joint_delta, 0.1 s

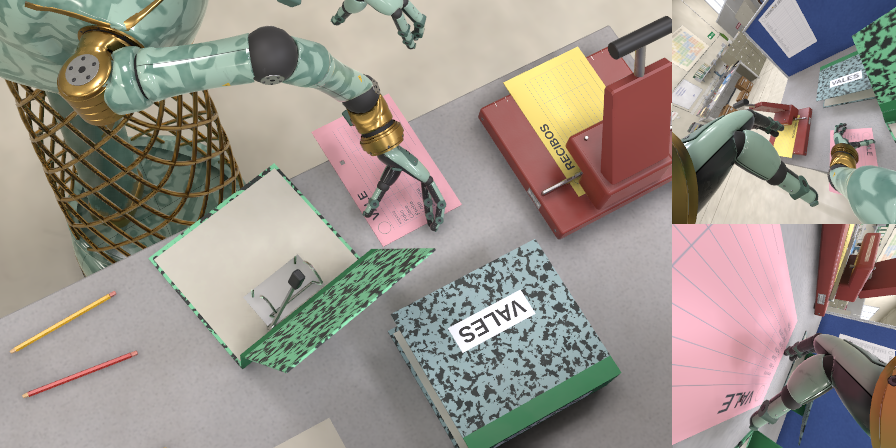R joints 110 -20 14 77 -95 -53 72, 499 -142 17, 7 -77 -64, 98 17 -10, 81, tips 13 -10 103, 18 87 105, 3 90 105. L joints 145 -1 77 65 112 86 -116, 402 -35 333, 0 0 -100, -100 0 0, 81, tips 13 10 103, 18 -89 104, 3 -89 105. Torso joints 686. Camera 503 -781 1565, -6 36 -93, 96 28 5

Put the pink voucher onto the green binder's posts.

R498501502499504501493500t500500500i503503499m500500500 L500499500498500501498500
